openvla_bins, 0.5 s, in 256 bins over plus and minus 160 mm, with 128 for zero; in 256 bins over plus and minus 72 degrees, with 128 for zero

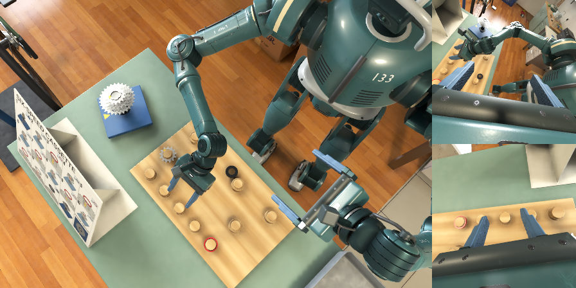R -104 150 962, -45 70 55, -74 -64 20, 62. L 163 67 652, -50 -49 72, 67 -74 -5, 110. Base. Camera 1084, 2 -32 -95

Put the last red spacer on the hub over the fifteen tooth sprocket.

178 205 127 127 117 98 143 128 128 128 128 128 128 255 128 128 128
